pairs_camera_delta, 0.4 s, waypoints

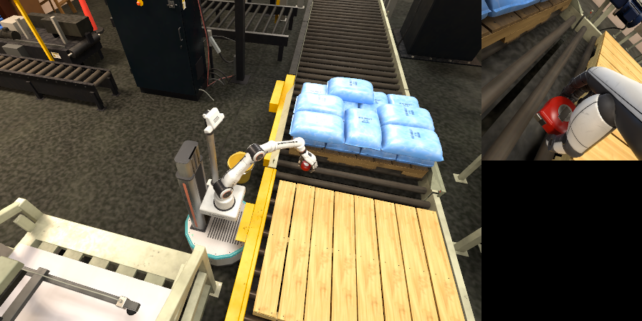R 551 49 2147, -10 65 75, 97 23 -7, 75, tips 21 19 177, 30 116 178, 6 115 178, -18 108 173, -39 111 155. Camera 2328, -1 -65 -76

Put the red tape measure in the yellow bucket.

position x=-63 y=-61 z=+51 rotation rx=-0.1 ry=-5.0 rz=-4.3 grip=-14 thumb thumb_x=+1 thumb_y=+31 thumb_z=-5 index index_x=-1 index_y=-21 index_z=-3 middle middle_x=+0 middle_y=-12 middle_z=-2 ring ring_x=+0 ring_y=-1 ring_z=+0 little little_x=+0 little_y=+0 little_z=+0
